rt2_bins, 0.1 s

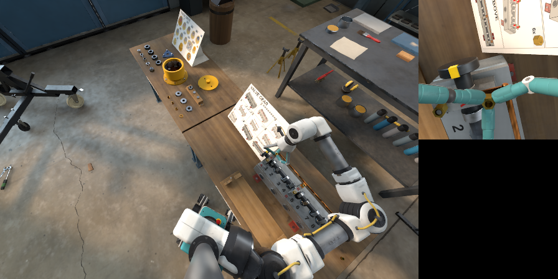R 537 -161 172, 0 0 -100, 26 -97 0, 9, tips 0 -10 167, 9 6 167, -10 6 167. Base. Camera 90 21 1017, 39 21 -90, 46 -89 -1

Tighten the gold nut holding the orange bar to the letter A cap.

0 128 128 128 128 128 84 255 128 128 128 128 128 128 128 128 128 128 128 128
